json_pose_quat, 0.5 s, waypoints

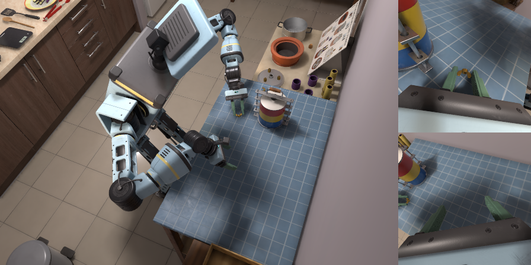R 504 -193 205, 51 35 -78, 57 -82 1, 92. L 409 166 24, 41 -71 -57, -86 -50 0, 32. Base. Camera 760 -824 1376, -30 49 -82, 91 41 -9
{"right": {"position": [0.504, -0.193, 0.205], "rotation": [0.095, -0.901, -0.284, -0.314], "gripper": 0.092}, "left": {"position": [0.409, 0.166, 0.024], "rotation": [0.230, 0.769, -0.441, 0.401], "gripper": 0.032}, "base": [0.000, 0.000, 0.000]}

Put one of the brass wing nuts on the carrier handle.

{"right": {"position": [0.505, -0.193, 0.205]}, "left": {"position": [0.409, 0.169, 0.172], "rotation": [0.101, 0.677, -0.655, 0.320], "gripper": 0.000}}
